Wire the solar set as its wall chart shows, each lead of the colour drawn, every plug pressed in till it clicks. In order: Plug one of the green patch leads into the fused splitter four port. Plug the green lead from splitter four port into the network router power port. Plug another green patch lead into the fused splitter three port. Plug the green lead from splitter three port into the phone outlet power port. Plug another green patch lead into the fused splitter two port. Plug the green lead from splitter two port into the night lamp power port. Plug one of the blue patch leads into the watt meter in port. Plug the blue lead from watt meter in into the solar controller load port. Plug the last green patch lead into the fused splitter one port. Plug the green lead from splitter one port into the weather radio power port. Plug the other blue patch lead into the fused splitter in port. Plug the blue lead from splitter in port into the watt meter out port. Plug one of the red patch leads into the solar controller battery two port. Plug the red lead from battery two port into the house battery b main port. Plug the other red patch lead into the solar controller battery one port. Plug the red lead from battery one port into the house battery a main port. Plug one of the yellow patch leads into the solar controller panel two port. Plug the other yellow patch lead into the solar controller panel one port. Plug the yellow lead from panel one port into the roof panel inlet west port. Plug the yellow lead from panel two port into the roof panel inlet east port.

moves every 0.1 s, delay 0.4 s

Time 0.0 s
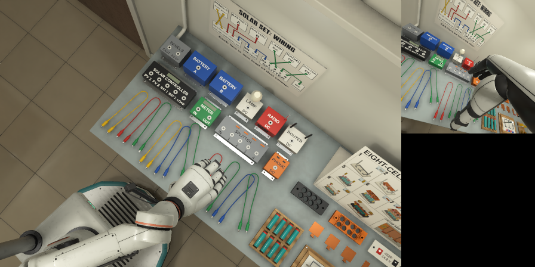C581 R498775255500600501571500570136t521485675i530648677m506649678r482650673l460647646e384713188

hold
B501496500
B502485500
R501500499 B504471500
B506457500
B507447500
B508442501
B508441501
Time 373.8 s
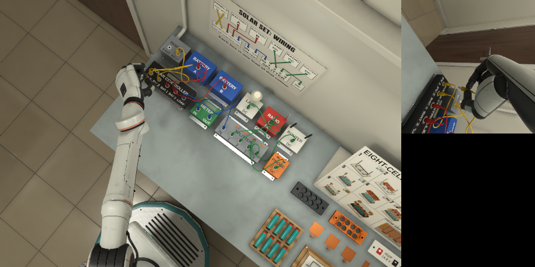C581 R458811355549568555428496570000t525553654i526577656m510565588r486561579l469559572e453721204

R516500537507513491500
R518504534506514491500
R518507531505514491500
R517511527505513492500
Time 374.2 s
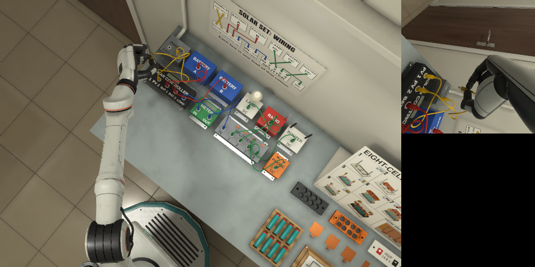C581 R463807372568554549443498582000t525553654i526577656m510565588r486561579l469559572e449729217

R515516524505512493500
R510521518503510494500
R505526512501509494500
R501525505500506496500
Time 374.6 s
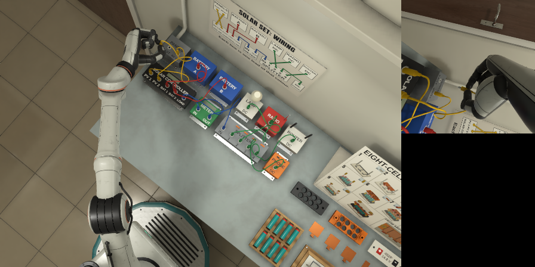C581 R472809385583543535462499592000t525553654i526577656m510565588r486561579l469559572e445744233

R500521501500503497500
R500510500
Rt501508496i501493497
Rt501505498i501496499
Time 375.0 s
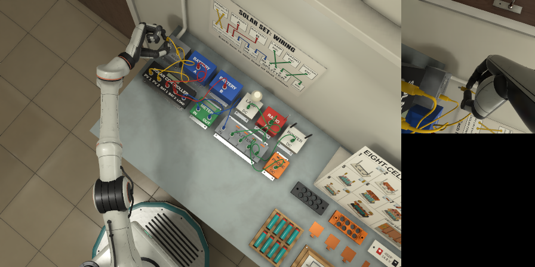C581 R476819392590537522477500597000t525553654i526577656m510565588r486561579l469559572e442763245

hold
R500500499
R500504498502500501500
R500508498504500501500
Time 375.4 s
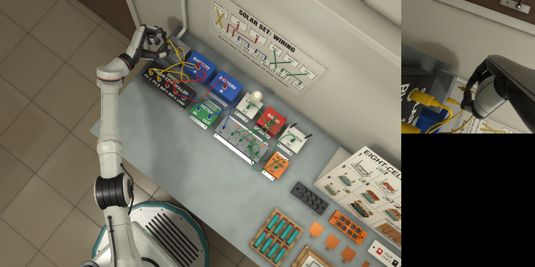C581 R476823392592535520478500598000t525553654i526577656m510565588r486561579l469559572e441769248

R500507499
R500505499501500500500t501506497i500494497
R500502498t501505498i500495498
R500503498
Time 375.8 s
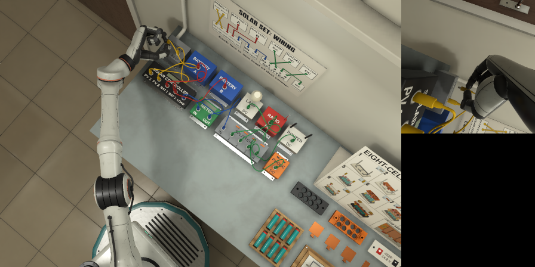C581 R476825392591535521478498598000t525553654i527578657m510565588r486561579l469559572e441769248

R500503499
R500503499
Rt501507497i501495497
Rt501508496i501494496
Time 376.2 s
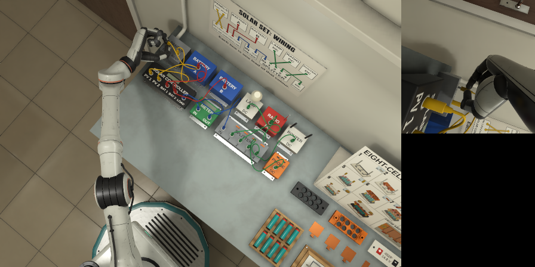C581 R476827392591535522478496598000t525553654i526577657m510565588r486561579l469559572e441770248

Rt502509496i502493496
Rt502510495i501492495
R500501498t503513493i502489493m500499501l500500501
R500502498501500501500t504520489i504482489r499500501
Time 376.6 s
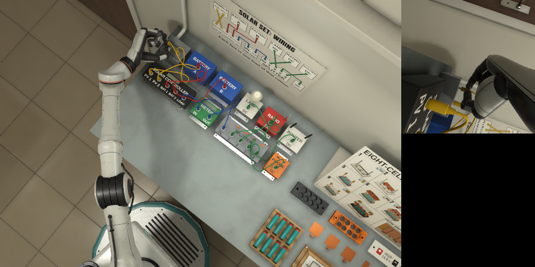C581 R476828392591535522478496598000t524552655i526577657m510565588r486561579l469559572e441771248

R500504498502500502500t504522488i504481488r499500500
R500508497i504480488
R500511497
R500513498t504522488
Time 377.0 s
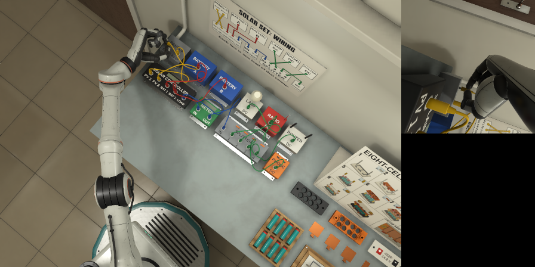C581 R476828392591535522478496598000t525553654i526577656m510564589r486561580l469559572e441771248

R500514498
hold
hold
R500504499
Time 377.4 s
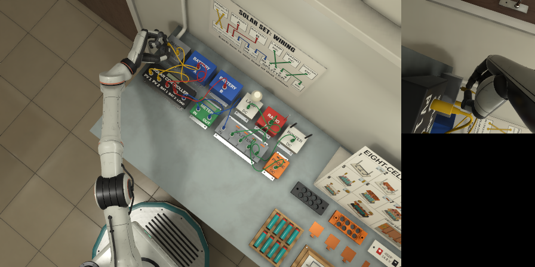C581 R476829392591536522478493597000t524553654i527577657m510564589r485561580l468559573e441770248

R500501500
R500500500
hold
hold
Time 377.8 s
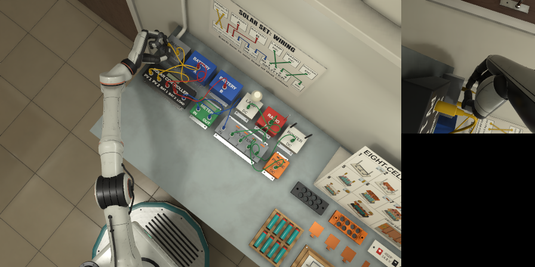C581 R476830392591536522479494597000t523554654i527578657m510564589r485561580l468559573e441771248

Rt503511495i502489494
R500501499t499500500i500499500
Rt500499500i500501500
Rt500498500i500502500
Rt501498500i500503500
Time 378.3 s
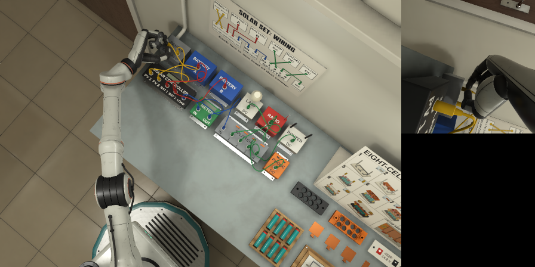C581 R477830392591536522478494597000t524553654i527577657m510564589r485561580l468559573e441771248

Rt500497500i499503500
Rt500492500i498509500m500499506r500497504l501498503
Rt500493500i498508499m500498510r501496505l500498504
Rt501497500m499498510r501496506l501497507
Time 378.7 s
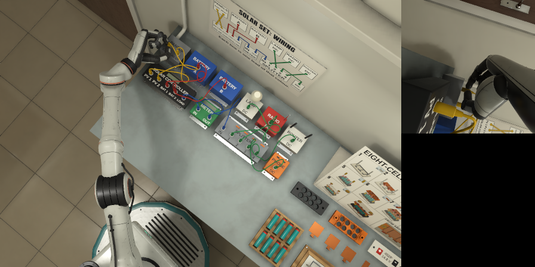C581 R476831392591536522478494597000t523552655i527579657m510564589r485561580l468559573e441771248

Rm499500508r500499508l501499505
Rm500500503l501500504
Rm500500503r500501505l501500502
Rm500500503r500500503l500500502
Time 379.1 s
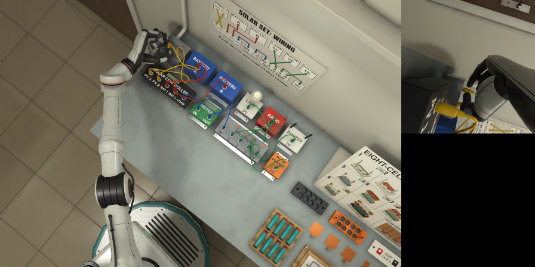C581 R477831392591536522478494597009t524545655i525587657m510562596r486558584l469558575e441771248

Rr500500502l500500502
Rl500500502
R499498498m500501501
R498497498l501499501
